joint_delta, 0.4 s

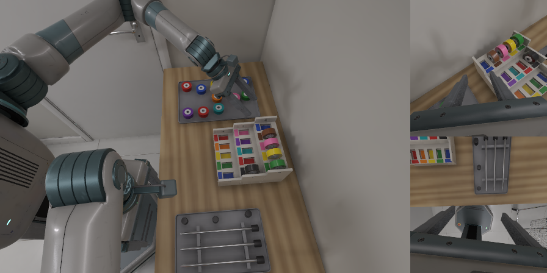R joints 98 17 -79 119 -77 98 -77, 442 -5 1061, 0 0 -100, 0 -100 0, 128. L joints 87 71 -95 111 61 -46 34, 694 402 969, 68 -17 -72, -30 -95 -6, 61. Torso joints 690. Base. Camera 600 -58 1556, -8 47 -88, 99 11 -3

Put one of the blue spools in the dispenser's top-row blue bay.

L476533504504344425735500
